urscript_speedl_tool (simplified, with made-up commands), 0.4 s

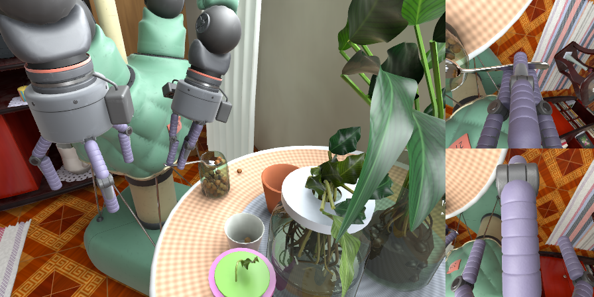R -174 259 308, 0 100 0, -43 0 -90, 102. L -96 330 462, -35 90 -27, -34 -39 -85, 14. Camera 451, -2 55 83, 100 3 0

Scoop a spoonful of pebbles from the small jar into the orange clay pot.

right: speedl(in_tool([0.000, 0.000, 0.000, 0.00, 0.00, 0.00]), a=5)
right: rq_move(0)
left: speedl(in_tool([0.000, 0.000, 0.000, 0.00, 0.00, 0.00]), a=5)
left: rq_move(255)
